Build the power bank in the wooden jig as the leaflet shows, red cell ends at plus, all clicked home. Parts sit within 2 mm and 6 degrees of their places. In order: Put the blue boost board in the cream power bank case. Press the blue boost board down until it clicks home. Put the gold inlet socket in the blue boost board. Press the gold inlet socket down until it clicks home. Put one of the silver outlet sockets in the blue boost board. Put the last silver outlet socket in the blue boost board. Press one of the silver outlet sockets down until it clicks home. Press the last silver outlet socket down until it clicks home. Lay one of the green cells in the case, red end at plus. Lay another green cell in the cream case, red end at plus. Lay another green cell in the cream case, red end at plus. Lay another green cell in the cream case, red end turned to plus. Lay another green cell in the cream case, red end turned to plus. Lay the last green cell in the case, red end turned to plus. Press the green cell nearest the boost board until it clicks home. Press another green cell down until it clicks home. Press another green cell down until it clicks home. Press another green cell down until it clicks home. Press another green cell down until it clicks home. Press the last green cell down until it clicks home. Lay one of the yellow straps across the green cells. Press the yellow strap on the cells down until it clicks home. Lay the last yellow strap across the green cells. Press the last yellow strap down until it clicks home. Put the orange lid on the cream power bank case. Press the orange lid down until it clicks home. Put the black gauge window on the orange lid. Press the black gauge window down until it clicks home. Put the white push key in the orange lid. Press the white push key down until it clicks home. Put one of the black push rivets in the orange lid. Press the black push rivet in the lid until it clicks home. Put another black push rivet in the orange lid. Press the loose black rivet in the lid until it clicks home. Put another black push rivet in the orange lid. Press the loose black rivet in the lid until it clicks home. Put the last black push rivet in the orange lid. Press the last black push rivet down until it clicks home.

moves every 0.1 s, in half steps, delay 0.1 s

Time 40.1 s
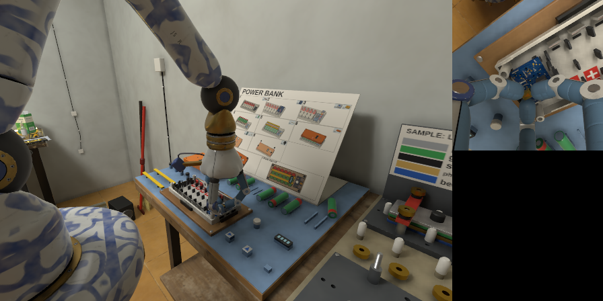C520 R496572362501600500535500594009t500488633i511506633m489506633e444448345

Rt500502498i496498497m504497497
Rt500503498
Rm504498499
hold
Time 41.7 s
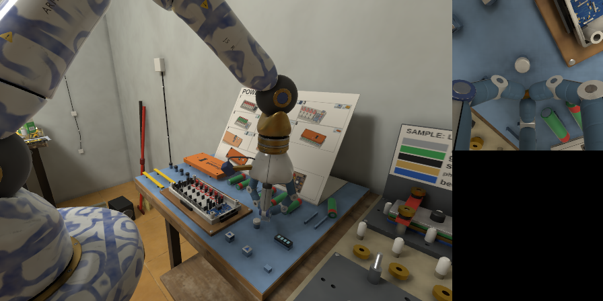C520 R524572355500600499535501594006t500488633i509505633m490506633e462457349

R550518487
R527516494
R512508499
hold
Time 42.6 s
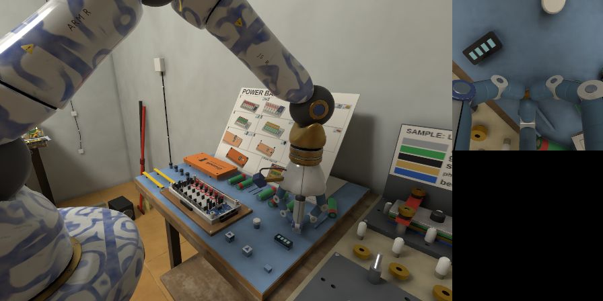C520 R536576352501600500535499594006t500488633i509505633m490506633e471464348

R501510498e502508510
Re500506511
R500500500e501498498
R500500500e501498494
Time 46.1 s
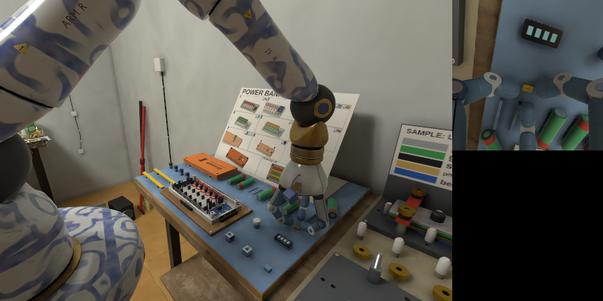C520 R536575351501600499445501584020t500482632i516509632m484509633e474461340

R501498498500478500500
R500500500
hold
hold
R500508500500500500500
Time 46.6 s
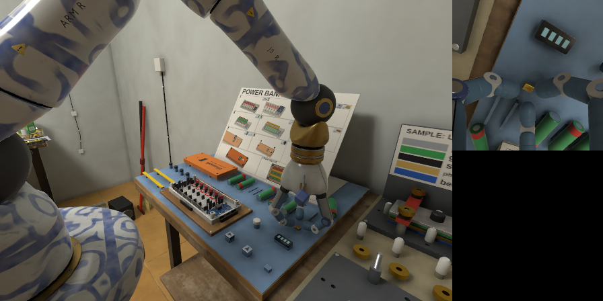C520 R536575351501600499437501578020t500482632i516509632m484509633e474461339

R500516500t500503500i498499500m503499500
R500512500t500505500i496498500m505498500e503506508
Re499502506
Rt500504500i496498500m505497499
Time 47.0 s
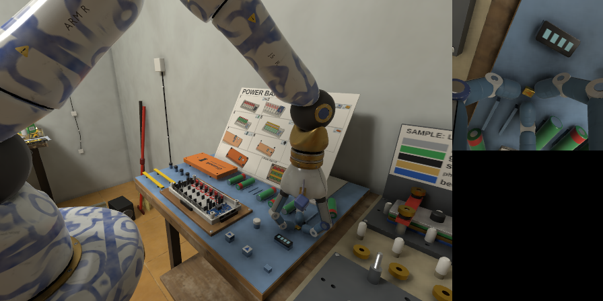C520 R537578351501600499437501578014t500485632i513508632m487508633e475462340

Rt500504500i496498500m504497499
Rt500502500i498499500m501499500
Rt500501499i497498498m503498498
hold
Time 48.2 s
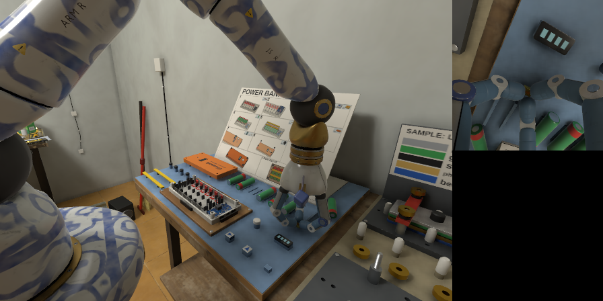C520 R536574351501600499437501578007t500488633i511506633m490506632e473460340

R411474524491498491500i496498498
R387486528487498490500
R380496530485498489500
R386502530485498489500
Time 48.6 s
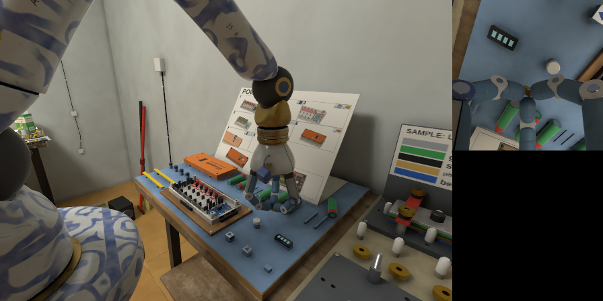C520 R516568356508599492436511576007t500488632i511506633m490506633e453449341

R398506527486498492500
R428514518489498495500
R461522509
R483516503498500499500
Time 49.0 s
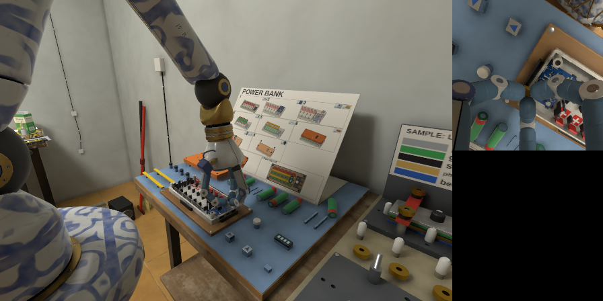C520 R498570361515598484436522574007t500488632i511506633m490505633e443447344

hold
hold
hold
hold
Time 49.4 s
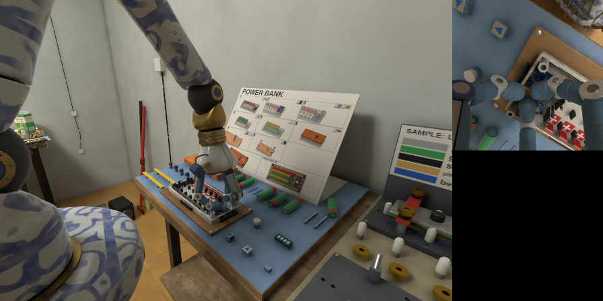C520 R497571361515598484436522574007t500488632i511506633m490505633e443447344

R500504500
R501510503500502500500
R500512504
R501510503502502501500
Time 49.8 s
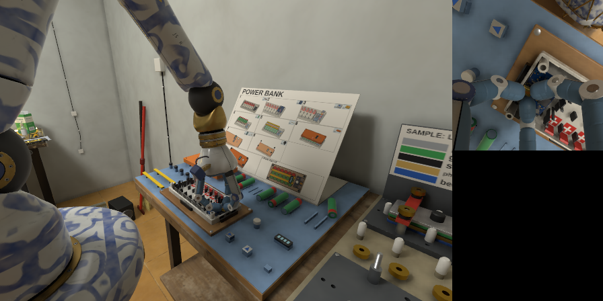C520 R497573362515598483437522574007t500488632i511506633m490505633e444448346

R500506500
hold
hold
hold
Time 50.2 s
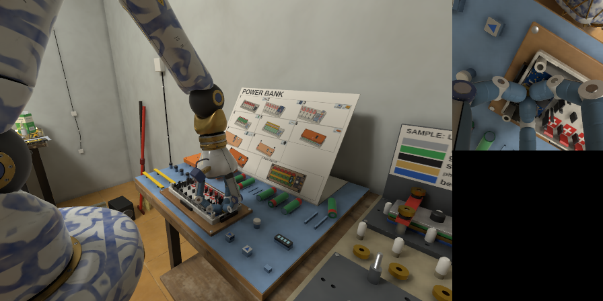C520 R497574362514598484437521575005t500490631i510505632m491505632e444449346

hold
Rt500501500
hold
hold
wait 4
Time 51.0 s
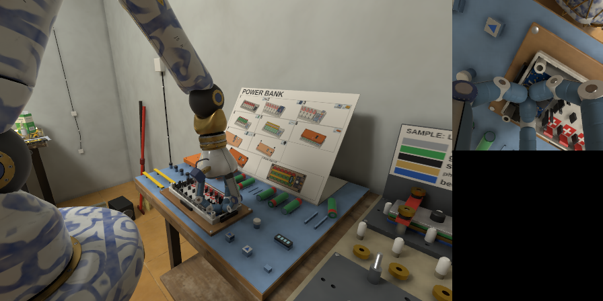C520 R497574362514598484437521575003t500491631i509505632m492505632e444449346

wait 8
Rt500499501i498499499m501499499
Rt500497501i501501499m498501500
Rt500495501i503502500m496502500
Rt500495501i504503500m495503501
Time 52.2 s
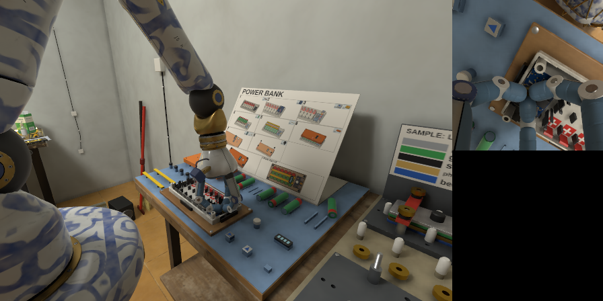C520 R497574362514598484437521575007t500488632i510506632m491506632e444449346

Ri503502501m496502501
hold
hold
R500494500
R500486500t500497500i502501500m498501500
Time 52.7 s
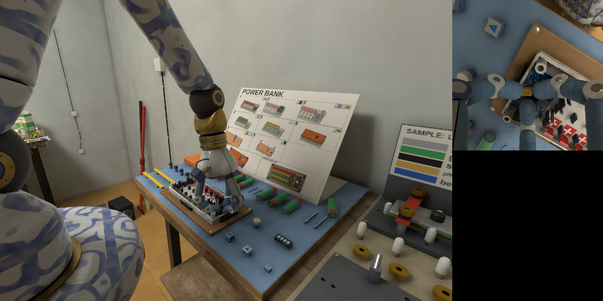C520 R497574362514598484437521575014t500485632i513507633m487507632e444448346

R500466500t500492500i507504500m493504500
R500446500t500498500i502501500m498501500
R498432499505500504500t500494500i506503500m494503500
R499434497510500511500t500491500i508505500m492505500
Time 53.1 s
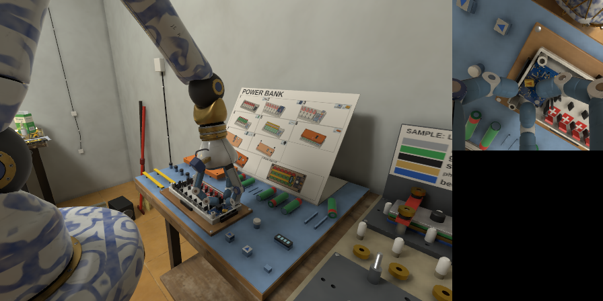C520 R497565362514598485437521575023t500480632i517510633m483510633e440444338

R502472496520500518500t500486502i513508503m487508503
R503516497525500522500t500486507i516509510m484509510
R503538499518500514500t500484513i515509513m485509513
R501540498i511506511m489506511
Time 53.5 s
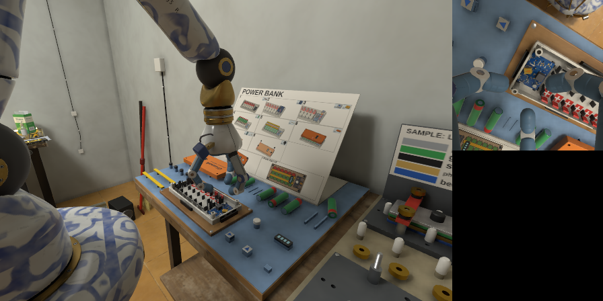C520 R497562362502600499436502577054t500466637i531518639m469518639e444444334

R500524500
R500508500i502501502m498501502
hold
Rt500498500
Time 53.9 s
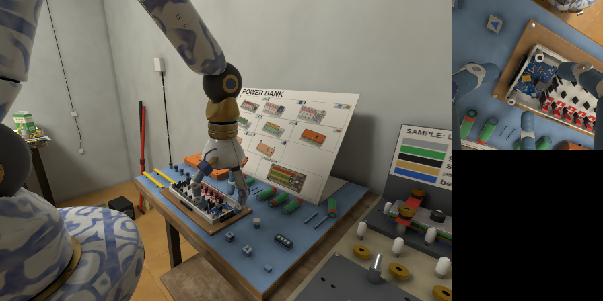C520 R497566362501600500436500576073t500457646i539523647m461523647e446445336

R501500503
R496498514505500504500
R489498526510500511500
R482498536515498515500
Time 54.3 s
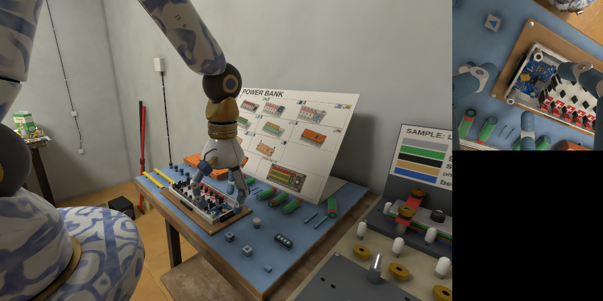C520 R496566364499600503435497576074t500455646i539523647m461523647e447445336

R480498544519496517500
R484500537516498514500
R489504524512500508500
R495504511507500503500
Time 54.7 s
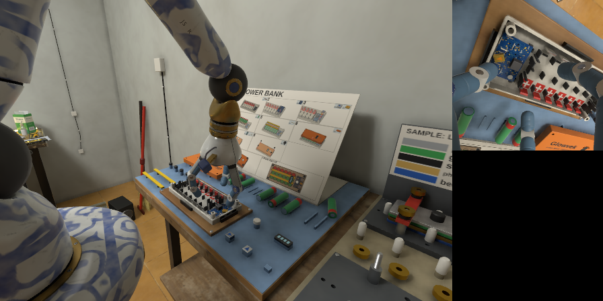C520 R492566372488598513435482574074t500455646i539523647m461523647e450446336

hold
hold
hold
R499506497
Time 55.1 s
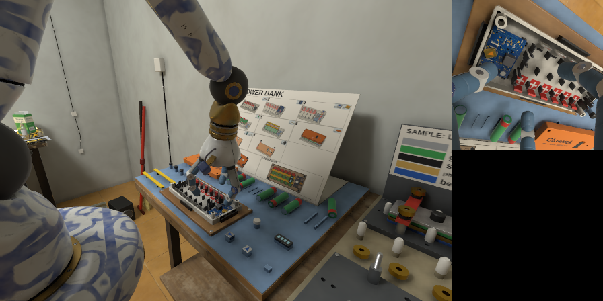C520 R492566373488598516435480574074t500455646i539523647m461523647e450446336

R499510497
R500510500
R502508501
R502504496
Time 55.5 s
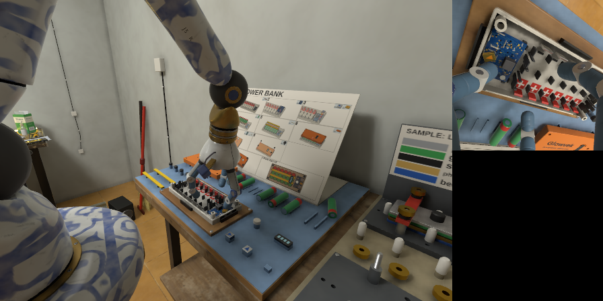C520 R491569373487598516435480574074t500455646i539523647m461523647e451447336

R503500493
R501500492
R503500493
hold
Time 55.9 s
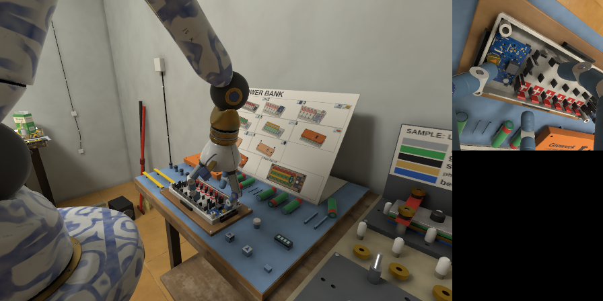C520 R492569371488598516435480574074t500455646i539523647m461523647e452447336

hold
hold
hold
R500496500
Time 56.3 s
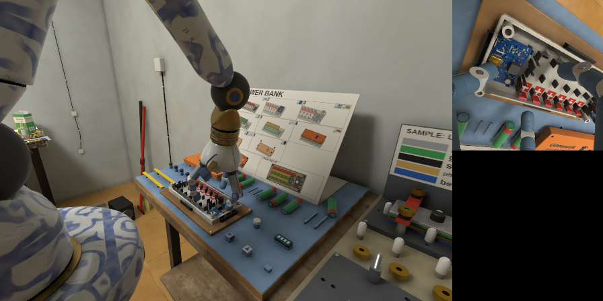C520 R492569371488598516435480574074t500455646i539523647m461523647e452447336

R500492500
R503486493495500498500
R510482483490500493500
R515488472486500487500
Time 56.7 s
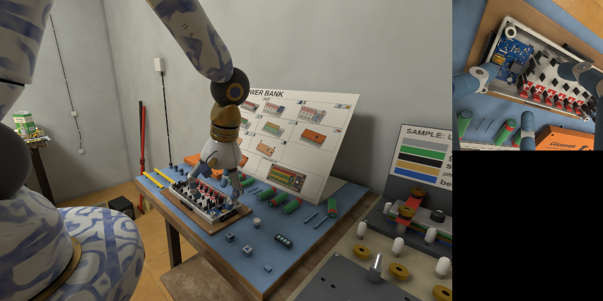C520 R493566369490599512435484574074t500455646i539523647m461523647e450446335

R517498462483500484500
R515504467482500486500
R511504476485500489500
R508502488
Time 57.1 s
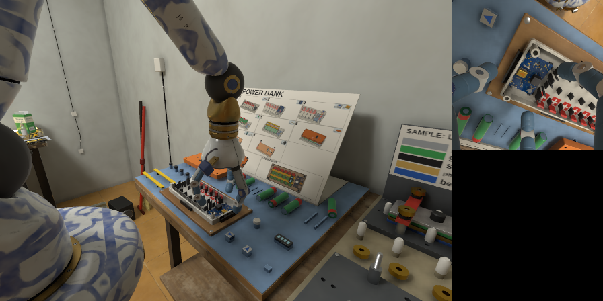C520 R496566363499600502434498575074t500455646i539523647m461523647e447445335

R502500495
hold
hold
R492498512505506502500
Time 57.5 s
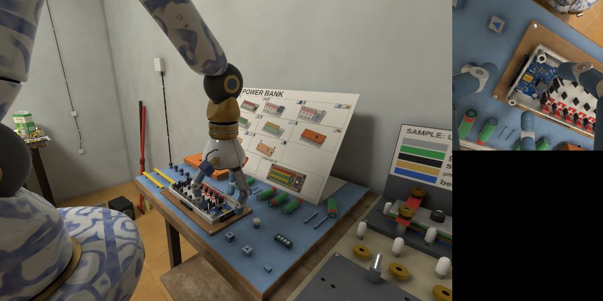C520 R497566361501600500434500575074t500455646i539523647m461523647e447445335

R485498524510512507500e497500503
R480500535515518511500
R478502539517520512500
R483504529515516511500
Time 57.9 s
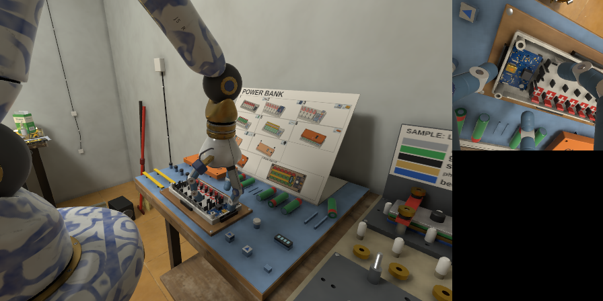C520 R493566368495599510444489582074t500455646i539523647m461523647e447445336

R487506520510512507500
R493504510
hold
hold
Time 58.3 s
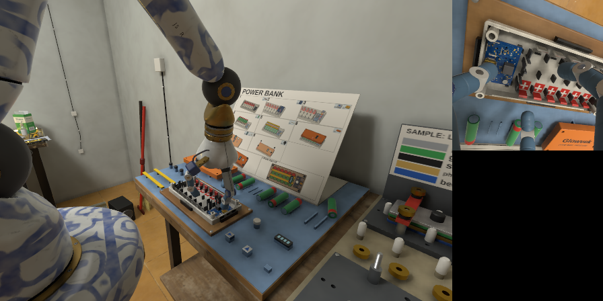C520 R491567371492599514449484584074t500455646i539523647m461523647e447446336

hold
R500506500
R500514500
R500518500
R500520500
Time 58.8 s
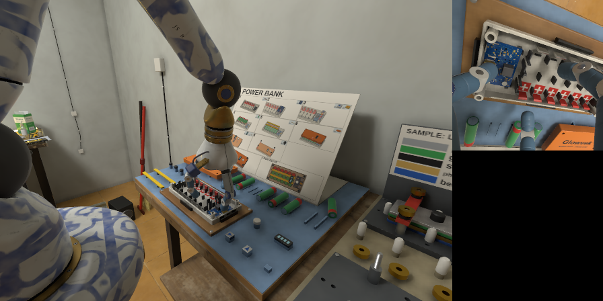C520 R491569371493599514449484584073t500456646i539523647m461523647e448446337

R499518502
R498516504503500503500t500496502
hold
Rt500495503
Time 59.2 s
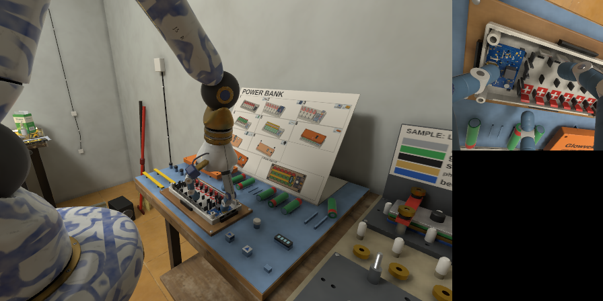C520 R491569371494599513449486585072t500458645i539523647m461523647e448446337

R498512504t500494503
R498500504
R499490502t500500498i497499498m503499498
R501486492504498502500t500507492i493496491m507496491
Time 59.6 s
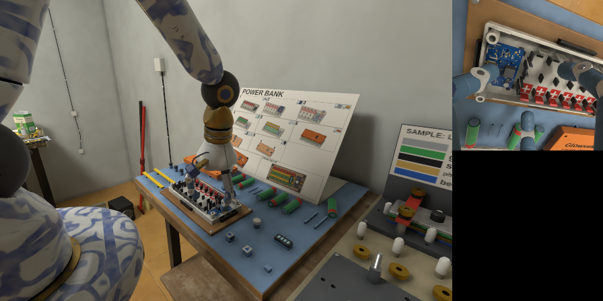C520 R491569371493599513449486585073t500456647i539523647m461523647e448446337

R506486483500496500500t500512488i490494487m510494487
R508492473498494499500t500512488i490494488m510494488
R511500465497494497500t500510493i491494493m510494493
R512504457495494496500i491495497m510494497
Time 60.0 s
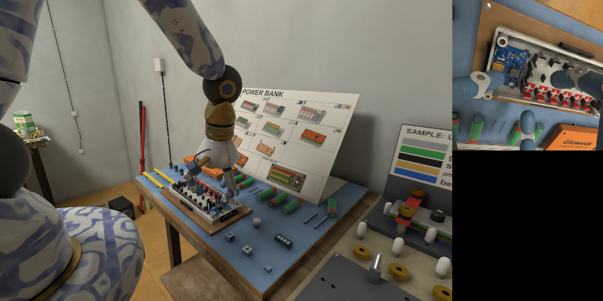C520 R492567367493599512446486583048t500468634i528516634m472516634e447445334

R515506452494492495500i495497499m505497499
R515506452492490494500t500503500i495498500m505497500
R515506452492492494500t500505499i496498500m503498500
R514504454492492494500t500507500m503498500
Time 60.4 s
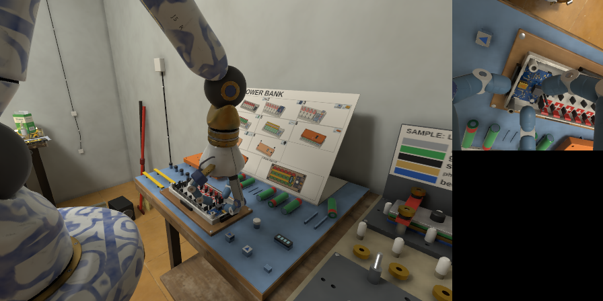C520 R496568357496600507441492580033t500473633i521512633m480512633e448445332

R512504457494492495500t500505498i497498498m503498498
R512506464493494497500t500511494i486492490m514492490
R510506467493494497500t500501500i500499500m501500500
R508506473t500505497i491495495m509495495
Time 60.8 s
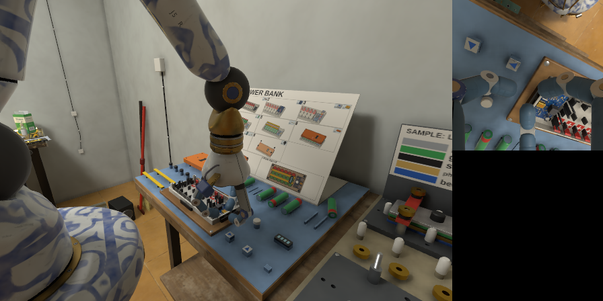C520 R498569349499600503437497578021t500480631i516509630m485509630e448444331

R505506478496496498500t500496503i506504505m493504505
R504508486t500497502
R502508495
hold
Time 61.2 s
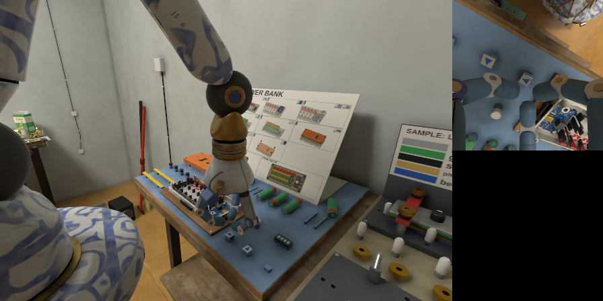C520 R499571344500600500435500576021t500480632i515509631m484509631e450445331

R501502498
hold
hold
R500508500
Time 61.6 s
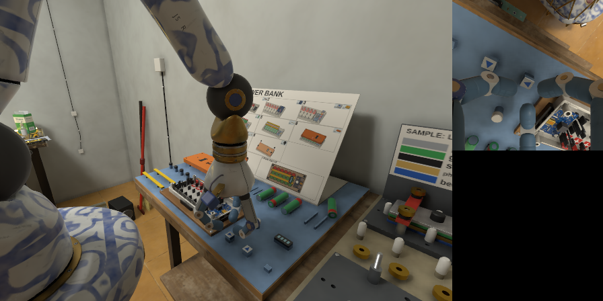C520 R500571343500600500435500576025t500479632i517510632m482510632e450445331

R500518500
R500522500
R500520500499498497500
R500512500
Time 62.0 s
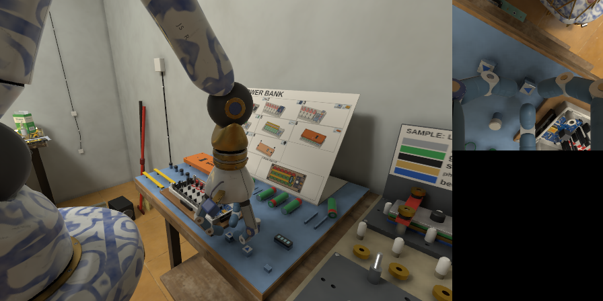C520 R500575343500600500435500576025t500479632i517510632m482510632e452446332

R500504500500500500500
hold
Rt500503500i498498500m502499500
Rt500505500i496497500m504498500
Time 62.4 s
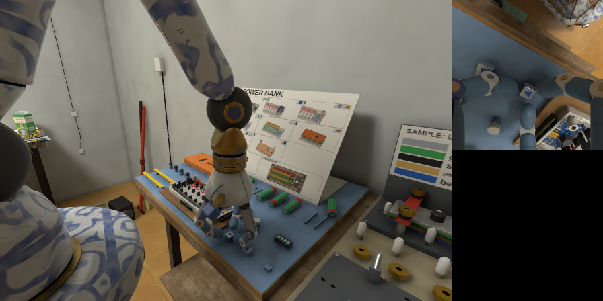C520 R500576343501600500434501575024t500480632i517510632m482510632e453447333

Rt500505500
Rt500504500i496498500m504498500
Rt500504500i496498500m504498500
Rt500499500i499500500m500499500
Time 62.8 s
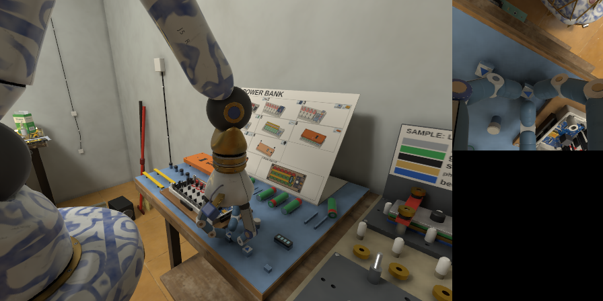C520 R500576343501600500434501575013t500485632i512507632m487508632e453447333

Rt500501499i497498498m503498498
Rt500501499i497498498
hold
hold
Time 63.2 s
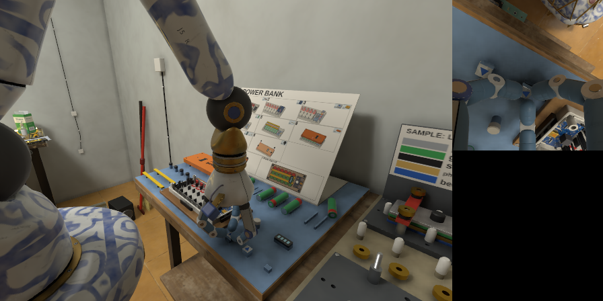C520 R500576343501600500434501575012t500485632i511507632m488507632e453447333

hold
Rt500502499
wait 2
R500494500
R500488504
R500476520e481494504
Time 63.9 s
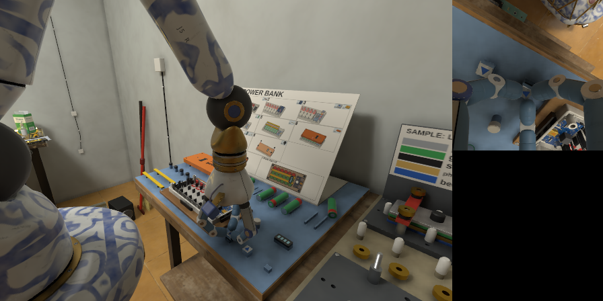C520 R500574344501600500434501576012t500485632i511507632m488507632e452446333

R500468539
R501472571
R502486593
R501502581
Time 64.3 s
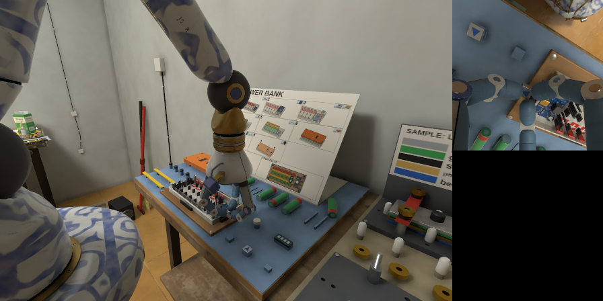C520 R500569358501600500434501576012t500485632i511507632m488507632e449446337

R501512553
R501508522
hold
R500500500
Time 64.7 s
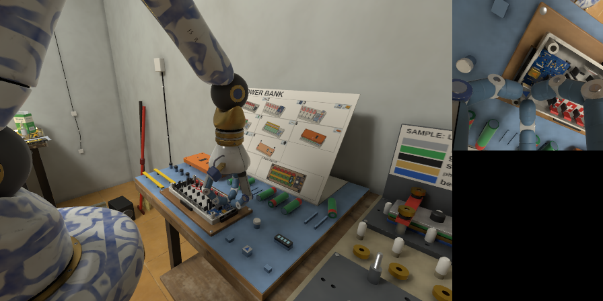C520 R500571365501600500434501576012t500485632i511507632m488507632e450448341

hold
hold
R500504500500498500500
R497508501
R497510501500498500500
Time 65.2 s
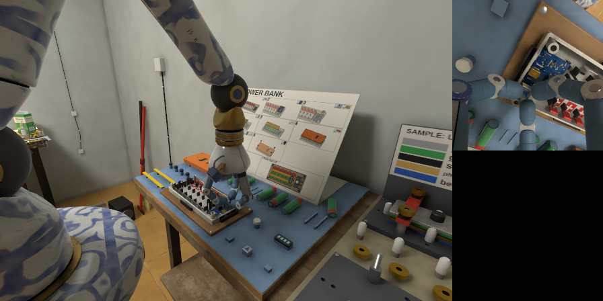C520 R500571365501600500434501575012t500485632i511507632m488507632e451449341

R498510499
hold
R500502500
hold
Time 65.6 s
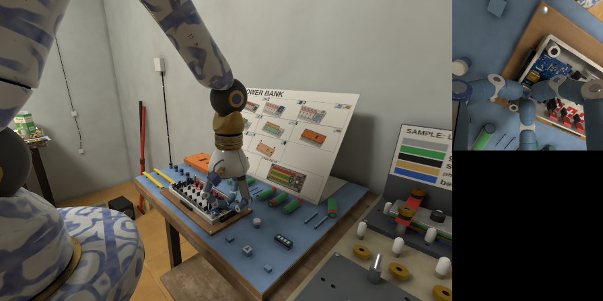C520 R500573365501600500433501575012t500485632i511507632m488507632e451449342

hold
Ri498499499m502499500
Rt500501500i499500500m501500500
Rt500499500i501500500m499500500
Rt500498500i501501500m498501500
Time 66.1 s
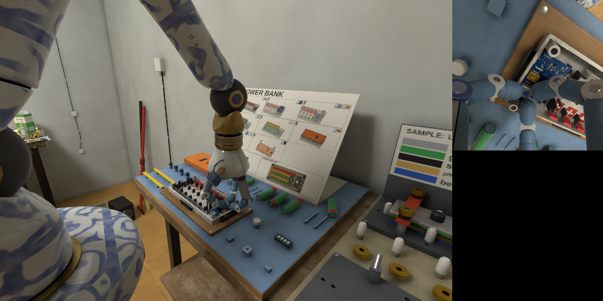C520 R500573365501600500433501574012t500485633i511507632m488507632e451449342

Rt500497500i502501500
Ri503502500m498501500
hold
Rm499501500
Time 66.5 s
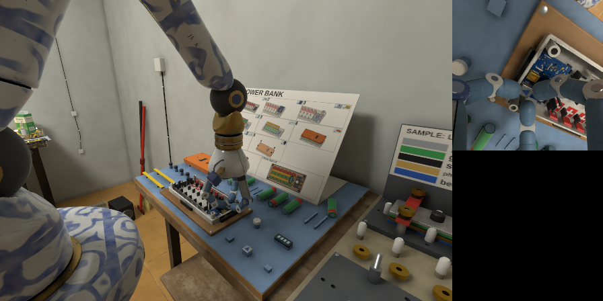C520 R500573365501600500433501574016t500483633i513508632m486508632e451449342

hold
hold
R500496500
R501488498i501500500m499500500
R502478490500504500500
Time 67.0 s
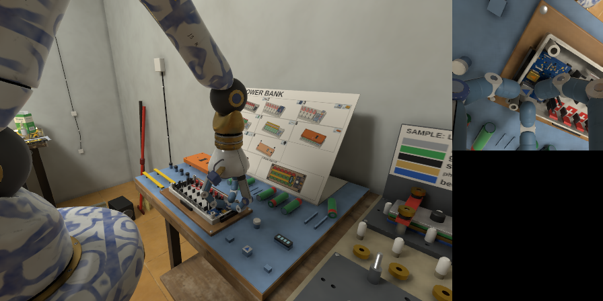C520 R500573365501600500433501574018t500482633i515509632m485509632e451449342

R506470476500510500500t500498500i502501500m498501500
R513478451500524500500
R518490425500538500500t500497500i502501500m498501500
R522496411500544500500
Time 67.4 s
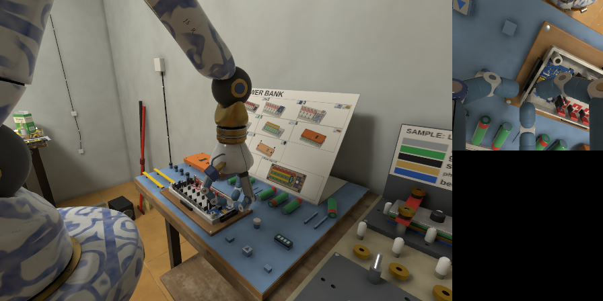C520 R502568355501600500447500585022t500480633i516509632m483509632e449446336

R523498409500544500500t500499500
R523502418500540500500e509500489
R518506431500534500500
R511514455498524499500
